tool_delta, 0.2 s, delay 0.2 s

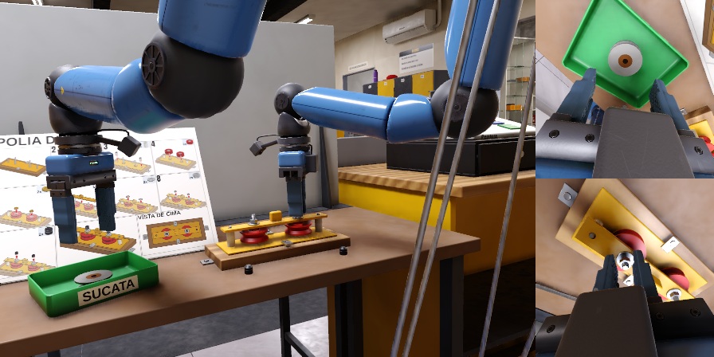R 54 164 817, 1 100 0, -28 0 -96, 22. L -298 142 625, 0 100 0, 37 0 93, 70. Base. Camera 245, -1 12 99, 100 5 0

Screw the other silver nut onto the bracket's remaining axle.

R500500500500500452500 L500500500 B500500500
